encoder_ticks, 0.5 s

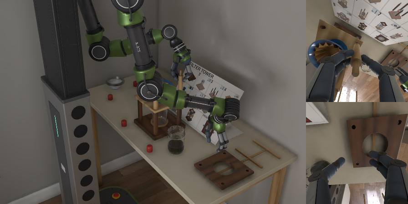R joints 37 5 74 32 -104 54, 402 -393 112, 0 0 -100, 0 -100 0, 58, tips 0 -38 145, 12 37 146, -12 37 146. L joints -34 6 104 21 -77 148, 447 -75 296, 0 1 -100, 38 -93 -1, 14, tips 0 16 145, 12 -15 146, -12 -15 146. Torso joints 824. Base. Camera -596 -1386 1170, 48 71 -52, 83 -56 0
2470,2108,2891,2413,865,2661,58,0,-38,145,12,37,146,-12,37,146,1657,2114,3237,2288,1176,3732,14,0,16,145,12,-15,146,-12,-15,146,824,0,0,2048

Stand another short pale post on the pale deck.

2470,2108,2891,2413,865,2661,58,0,-38,145,12,37,146,-12,37,147,1658,2110,3218,2292,1197,3721,0,0,3,140,12,-4,142,-12,-3,142,824,0,0,2048
